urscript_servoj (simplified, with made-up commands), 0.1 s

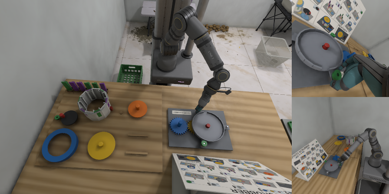R joints -11 17 32 112 -55 60 112, 433 184 896, 0 0 -100, 79 -61 0, 23, tips 13 15 105, 12 64 105, 5 37 62. Torso joints 480. Base. Camera 830 -87 1621, -53 -4 -85, -8 100 0
servoj([-0.2005, 0.3017, 0.5565, 1.9587, -0.9662, 1.0401, 1.9512])
rq_move(182)
set_thumb([0.013, 0.015, 0.105])
set_index([0.012, 0.064, 0.105])
set_middle([0.005, 0.037, 0.062])
set_torso([0.480])
set_base([0.000, 0.000, 0.0000])

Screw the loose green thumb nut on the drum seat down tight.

servoj([-0.2008, 0.3025, 0.5560, 1.9593, -0.9670, 1.0395, 1.9524])
rq_move(196)
set_thumb([0.012, 0.019, 0.105])
set_index([0.012, 0.060, 0.105])
set_middle([0.005, 0.037, 0.063])
